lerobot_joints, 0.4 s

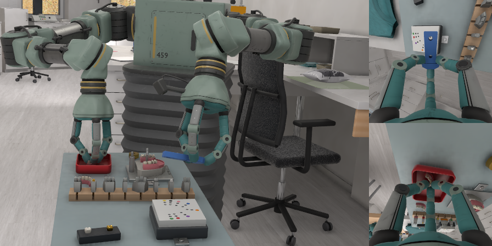R joints 78 28 -83 99 -140 103 127, 534 -94 23, 15 8 -98, -2 100 8, 4, tips 0 -13 146, 9 6 146, -6 4 145. L joints 89 23 -84 61 -134 89 -114, 727 183 114, 41 -2 -91, -56 -80 -23, 22, tips 0 20 146, 17 -9 147, -16 -9 146. Torso joints 395. Base. Camera 1608 321 381, -96 -18 -22, -20 98 6
{"right_j1.pos": 77.7, "right_j2.pos": 28.2, "right_j3.pos": -83.0, "right_j4.pos": 99.0, "right_j5.pos": -139.7, "right_j6.pos": 103.0, "right_j7.pos": 127.1, "right_grip.pos": 3, "right_thumb_x.pos": 0.0, "right_thumb_y.pos": -12.5, "right_thumb_z.pos": 146.4, "right_index_x.pos": 8.8, "right_index_y.pos": 5.5, "right_index_z.pos": 146.0, "right_middle_x.pos": -6.0, "right_middle_y.pos": 3.9, "right_middle_z.pos": 145.2, "left_j1.pos": 88.6, "left_j2.pos": 23.4, "left_j3.pos": -83.8, "left_j4.pos": 61.5, "left_j5.pos": -134.3, "left_j6.pos": 88.6, "left_j7.pos": -114.2, "left_grip.pos": 16, "left_thumb_x.pos": 0.0, "left_thumb_y.pos": 19.7, "left_thumb_z.pos": 146.1, "left_index_x.pos": 16.9, "left_index_y.pos": -9.3, "left_index_z.pos": 146.6, "left_middle_x.pos": -16.3, "left_middle_y.pos": -9.1, "left_middle_z.pos": 146.3, "t1.pos": 394.7, "forward.pos": 0.0, "left.pos": 0.0, "turn_left.pos": 0.0}

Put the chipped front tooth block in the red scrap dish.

{"right_j1.pos": 78.3, "right_j2.pos": 28.1, "right_j3.pos": -83.0, "right_j4.pos": 99.0, "right_j5.pos": -139.2, "right_j6.pos": 103.5, "right_j7.pos": 126.7, "right_grip.pos": 13, "right_thumb_x.pos": 0.0, "right_thumb_y.pos": -18.7, "right_thumb_z.pos": 146.3, "right_index_x.pos": 14.0, "right_index_y.pos": 8.5, "right_index_z.pos": 146.8, "right_middle_x.pos": -14.7, "right_middle_y.pos": 8.4, "right_middle_z.pos": 146.4, "left_j1.pos": 88.6, "left_j2.pos": 23.4, "left_j3.pos": -83.7, "left_j4.pos": 61.7, "left_j5.pos": -134.3, "left_j6.pos": 88.7, "left_j7.pos": -114.1, "left_grip.pos": 5, "left_thumb_x.pos": 0.0, "left_thumb_y.pos": 11.9, "left_thumb_z.pos": 142.7, "left_index_x.pos": 7.5, "left_index_y.pos": -3.3, "left_index_z.pos": 142.3, "left_middle_x.pos": -8.1, "left_middle_y.pos": -3.2, "left_middle_z.pos": 142.2, "t1.pos": 394.6, "forward.pos": 0.1, "left.pos": 0.1, "turn_left.pos": 0.0}
